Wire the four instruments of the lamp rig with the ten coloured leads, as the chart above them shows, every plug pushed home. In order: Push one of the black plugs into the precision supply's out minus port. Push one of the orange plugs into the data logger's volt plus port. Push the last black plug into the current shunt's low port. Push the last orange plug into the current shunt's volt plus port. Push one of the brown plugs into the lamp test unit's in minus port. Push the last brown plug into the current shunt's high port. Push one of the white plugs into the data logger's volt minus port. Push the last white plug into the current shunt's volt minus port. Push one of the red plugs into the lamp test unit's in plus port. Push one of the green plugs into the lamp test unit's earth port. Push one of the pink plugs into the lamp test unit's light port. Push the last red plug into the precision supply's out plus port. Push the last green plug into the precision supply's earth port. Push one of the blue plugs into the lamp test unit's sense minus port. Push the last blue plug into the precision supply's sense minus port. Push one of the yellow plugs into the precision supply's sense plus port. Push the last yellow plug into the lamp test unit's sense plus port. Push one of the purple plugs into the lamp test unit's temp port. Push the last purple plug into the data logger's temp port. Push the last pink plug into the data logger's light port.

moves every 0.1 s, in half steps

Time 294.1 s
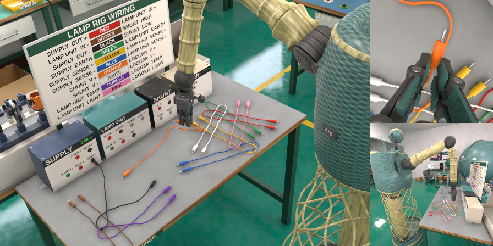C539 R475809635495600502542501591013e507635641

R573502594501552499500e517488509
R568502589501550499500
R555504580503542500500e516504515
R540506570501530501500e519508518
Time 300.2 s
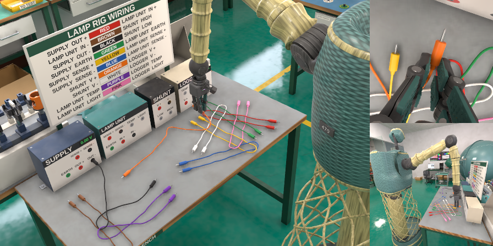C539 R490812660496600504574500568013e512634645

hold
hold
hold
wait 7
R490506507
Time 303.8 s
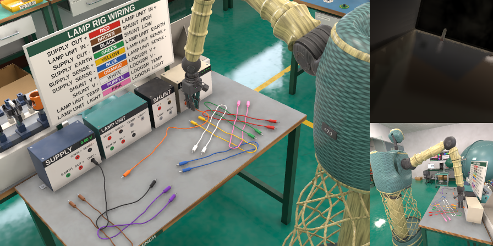C539 R481814667496600504574500567013e517640651

hold
R504498496500500500511
hold
hold
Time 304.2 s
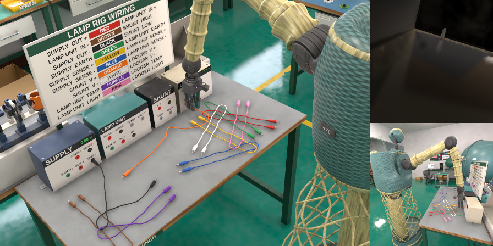C539 R481814668496600504574500568024e516639650

hold
R503496494
R502496493
hold
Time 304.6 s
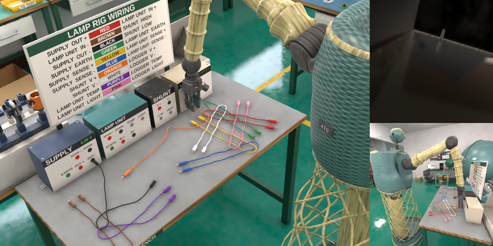C539 R481814668496600504574500567024e515638648

hold
R505496493
hold
R503496494
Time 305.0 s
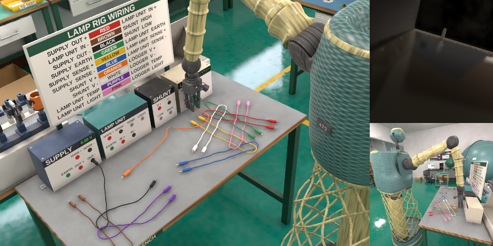C539 R481814667496600504574500568024e514636647

R503494492
R505494493
hold
hold
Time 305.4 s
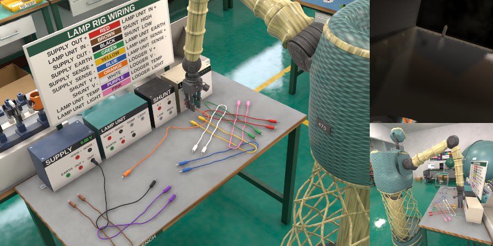C539 R482813667496600504574500568024e513635645

hold
hold
R502484493e524524529
R501464486e521504516
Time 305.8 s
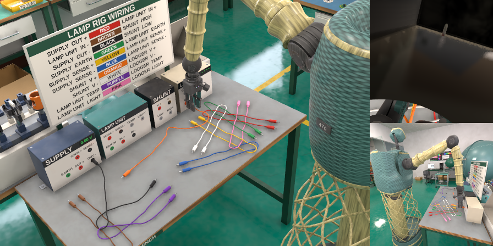C539 R482812666496600504574500567024e512634645

R494448470
R488442451
R477438434499500499500
R469440422
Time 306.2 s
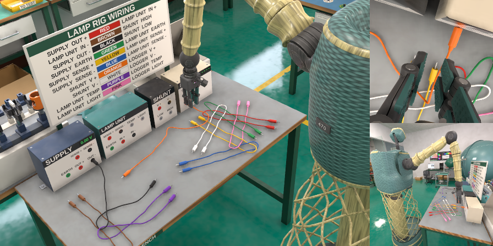C539 R479800657496600503574500568024e510622635

R465446415
R461452413
R460456412499500499500
R460458415
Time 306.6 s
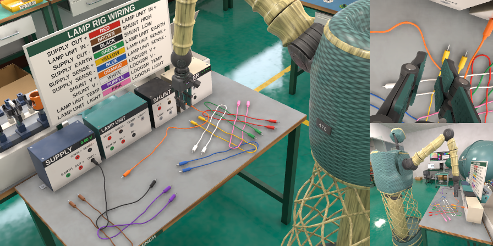C539 R472789639497600503574500568024e504612620

R457458415
R455460416497500497500e500498500
R455464416
R455466422
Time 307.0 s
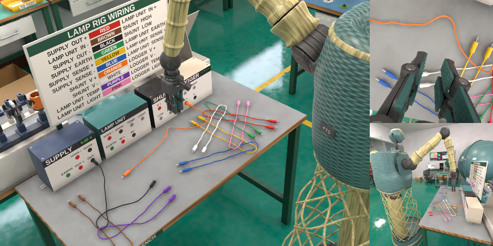C539 R463779619498600503574499568024e501605609

R455468425
R454468426496500498500
R456468426
R461460419497500500500
